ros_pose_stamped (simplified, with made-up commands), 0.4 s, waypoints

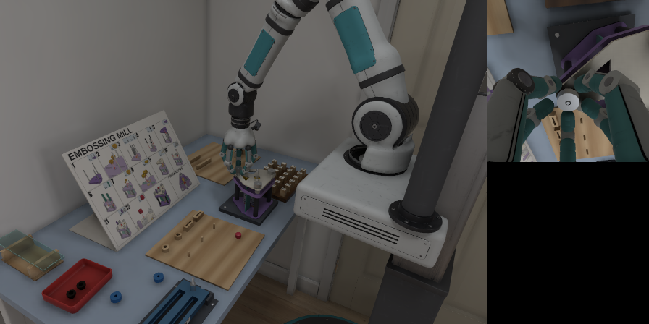R 477 -46 142, 0 0 -100, -55 84 0, 34, tips 0 -25 146, 24 -8 147, 14 20 147, -15 20 147, -24 -8 146. Base. Camera -65 792 686, 47 -75 -46, -83 -55 5
pose: {position: {x: 0.4773, y: -0.0460, z: 0.1417}, orientation: {x: 0.285, y: -0.958, z: 0.002, w: 0.000}}
gripper: {position: 0.0335}
thumb: {thumb_x: 0.0000, thumb_y: -0.0250, thumb_z: 0.1464}
index: {index_x: 0.0237, index_y: -0.0075, index_z: 0.1467}
middle: {middle_x: 0.0141, middle_y: 0.0202, middle_z: 0.1470}
ring: {ring_x: -0.0147, ring_y: 0.0199, ring_z: 0.1465}
little: {little_x: -0.0239, little_y: -0.0079, little_z: 0.1463}
base: {forward: 0.0000, left: 0.0000, turn_left: 0.000}

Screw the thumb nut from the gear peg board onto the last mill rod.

pose: {position: {x: 0.4768, y: -0.0457, z: 0.1417}, orientation: {x: 0.568, y: -0.823, z: 0.002, w: 0.001}}
gripper: {position: 0.0228}
thumb: {thumb_x: 0.0000, thumb_y: -0.0196, thumb_z: 0.1465}
index: {index_x: 0.0182, index_y: -0.0055, index_z: 0.1468}
middle: {middle_x: 0.0105, middle_y: 0.0146, middle_z: 0.1466}
ring: {ring_x: -0.0122, ring_y: 0.0164, ring_z: 0.1465}
little: {little_x: -0.0204, little_y: -0.0069, little_z: 0.1462}
base: {forward: -0.0001, left: 0.0001, turn_left: 0.000}
